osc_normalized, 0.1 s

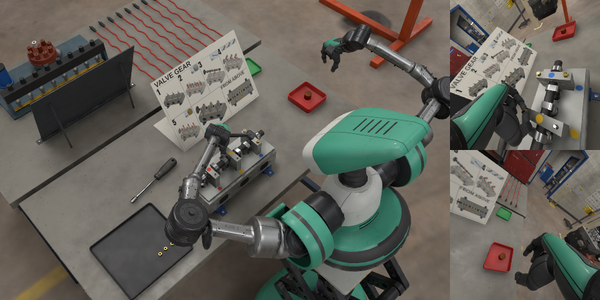R 472 -399 250, 0 0 -100, 97 -25 0, 23, tips 15 21 125, 15 73 125, 6 44 74, -10 40 66, -21 39 59. L 490 98 153, -1 1 -100, -77 63 1, 0, tips 18 -36 106, 19 -56 108, 7 -45 63, -10 -43 56, -22 -42 51. Base. Camera -263 698 1404, 47 -38 -80, -65 -76 -2

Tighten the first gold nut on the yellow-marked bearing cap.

[0.000, 0.000, 0.000, 0.000, 0.000, 0.000, 0.53, 0.000, 0.000, 0.000, 0.000, 0.000, 0.000, 0.000, 0.000, 0.000, 0.000, 0.000, 0.000, 0.000, 0.000, 0.000, 0.002, -0.003, 0.000, 0.001, 0.000, -0.270, 1.00, 0.000, 0.000, 0.000, 0.000, 0.000, 0.000, 0.000, 0.000, 0.000, 0.000, 0.000, 0.000, 0.000, 0.000, 0.000, 0.000, 0.000, 0.000]
